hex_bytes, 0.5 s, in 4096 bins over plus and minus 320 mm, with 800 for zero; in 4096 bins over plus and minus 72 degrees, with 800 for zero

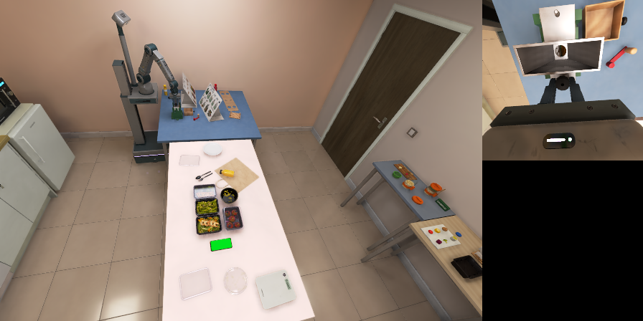R -550 1236 1948, 0 100 0, 98 0 21, 25. Base. Camera 1430, 9 72 69, 99 -13 0

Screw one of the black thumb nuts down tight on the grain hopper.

80080280F800800800FF2800800800
